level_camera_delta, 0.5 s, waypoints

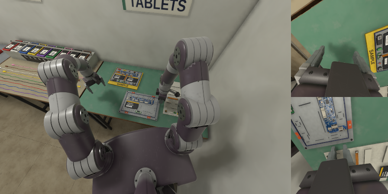R 115 665 381, -1 100 0, 24 1 97, 24. L -362 634 471, 0 100 1, 75 -1 67, 94. Base. Camera 721, 0 85 52, 100 0 0

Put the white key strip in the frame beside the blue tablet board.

R566510505500501499500 L499501500500500500500 B500500500
